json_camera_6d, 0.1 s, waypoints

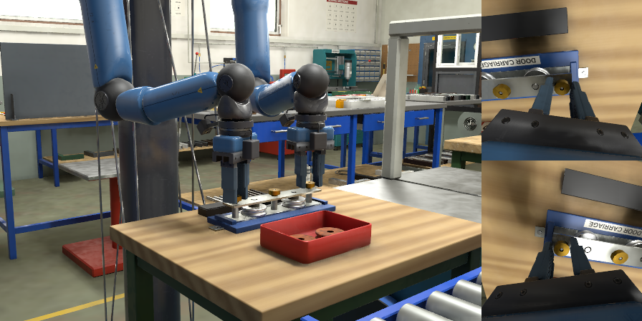R -10 69 1053, 0 98 18, 52 -15 84, 31. L 154 47 1177, 0 99 17, 93 -7 37, 31. Base. Camera 1191, 0 -99 -17
{"right": {"position": [-0.010, 0.069, 1.053], "rotation": [-0.855, -0.094, 0.509, 0.518, -0.150, 0.842], "gripper": 0.031}, "left": {"position": [0.154, 0.047, 1.177], "rotation": [-0.372, -0.157, 0.915, 0.928, -0.065, 0.366], "gripper": 0.031}, "base": [0.000, 0.000, 0.000]}

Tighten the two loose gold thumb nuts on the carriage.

{"right": {"position": [-0.010, 0.070, 1.053], "rotation": [-0.919, 0.063, -0.390, -0.395, -0.160, 0.905], "gripper": 0.031}, "left": {"position": [0.154, 0.047, 1.178], "rotation": [-0.971, -0.041, 0.234, 0.238, -0.170, 0.956], "gripper": 0.031}, "base": [0.000, 0.000, 0.000]}
